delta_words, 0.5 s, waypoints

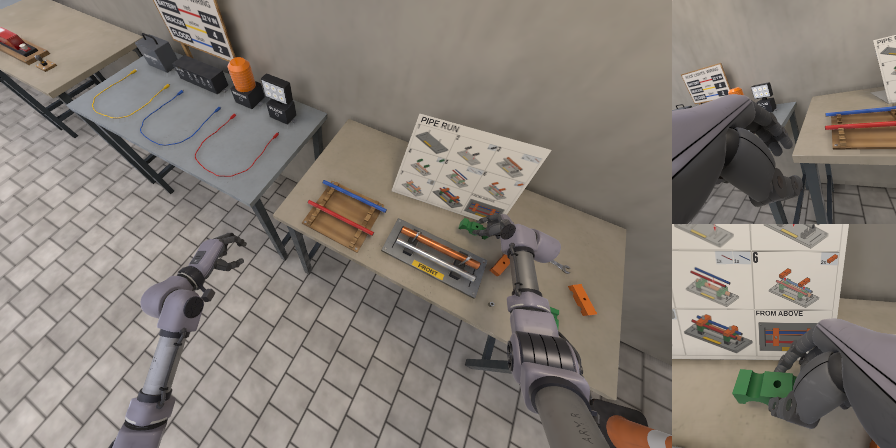R 496 790 389, -48 84 25, 63 13 76, 13, tips 13 26 124, 22 64 126, 5 44 67, -12 41 59, -27 38 54. L -282 701 264, 45 83 33, 0 37 -93, 34, tips 14 -22 124, 23 -71 125, 5 -71 126, -11 -40 66, -27 -37 60. Base. Head 0 63. Camera 853, 0 89 45, 100 0 0

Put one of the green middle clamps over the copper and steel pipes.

R left 11 up 85 near 56 tipnear 10 cw 9 tipleft 3 close 13t506523493i498478492m500500496r500501497l500501497 L right 1 away 1 tipaway 0 open 1t500500500i500499500m500500500r500500499l500500500 B500500500
